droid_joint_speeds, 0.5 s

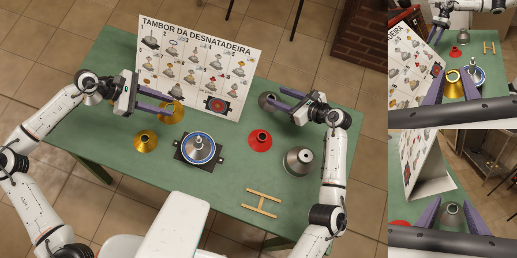R joints 66 31 -43 46 -85 65 -58, 727 -218 84, 47 66 -58, 81 -59 -1, 56. L joints 95 54 -88 86 -41 61 -59, 544 128 220, 13 -83 -54, -99 -16 0, 35. Torso joints 331. Camera 118 -45 1210, 35 7 -93, 21 -98 0

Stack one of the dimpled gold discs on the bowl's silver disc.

[0.03, -0.04, 0.01, -0.12, 0.01, 0.02, -0.09, 0.56, -0.10, -0.51, 0.07, -0.21, 0.12, 0.33, -0.35, 0.80, -0.003]
